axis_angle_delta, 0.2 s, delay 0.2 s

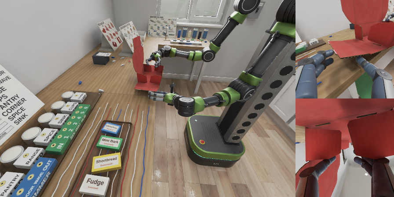R 667 -90 80, 20 96 -19, -98 21 5, 44, tips 0 -31 145, 12 30 146, -12 30 146. L 635 247 47, 85 -49 -16, -52 -80 -31, 55, tips 0 37 146, 12 -35 147, -12 -35 147. Base. Camera 637 887 506, 4 -79 -62, -100 -8 4

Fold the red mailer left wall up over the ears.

right position: 0.0 0.0 -0.1; rotation: 0.56 0.78 0.27 0.2; gripper: 4.3; thumb: 0.0 0.1 0.0; index: 0.0 0.0 0.0; middle: 0.0 0.0 0.0
left position: 0.1 0.7 0.1; rotation: 0.87 -0.32 -0.37 4.0; gripper: 5.5; thumb: 0.0 0.0 0.0; index: 0.0 -0.1 0.0; middle: 0.0 -0.1 0.0
base: 0.0 0.0 0.0
